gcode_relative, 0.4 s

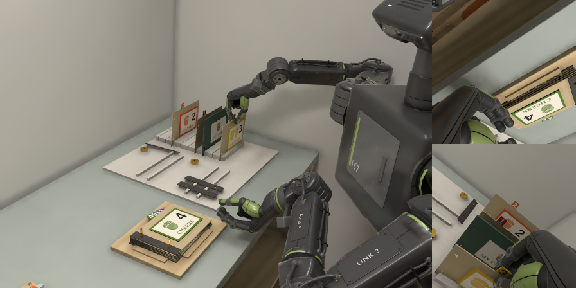R 240 -591 979, 7 -7 -100, 78 -62 10, 0, tips 15 41 124, 23 52 125, 6 52 125, -10 40 62, -21 39 55. L 357 -142 939, 83 -56 0, 6 9 99, 14, tips 15 -33 124, 23 -61 125, 7 -62 126, -10 -40 66, -22 -39 60. Base. Camera 567 738 1528, -18 -89 -42, -98 17 7

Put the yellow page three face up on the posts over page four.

T1 G91 G1 X1.4 Y1.1 Z16.4
T1 M100 (ring) 0.1 0.8 -3.1
T1 M100 (little) -0.9 0.9 -2.5
T2 G91 G1 X0.0 Y0.0 Z0.0 A0.0 B0.0 C0.0 S13.6
